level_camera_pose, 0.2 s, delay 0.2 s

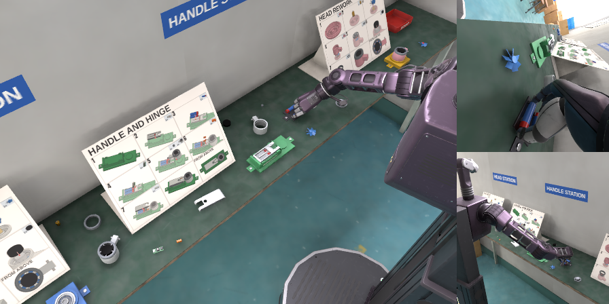R 265 1009 1012, -33 87 38, -75 0 -66, 30, tips 13 9 104, 13 67 105, 5 37 60, -8 34 53, -18 33 48. Base. Camera 1025, 0 78 63, 100 0 0
R566752503467587538425500434030t500500500i500500500m500500500r500500500l500500500 B500500500

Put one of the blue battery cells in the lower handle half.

R566747503467586538425500434015t501514499i501487498m500500496r500500497l501500497
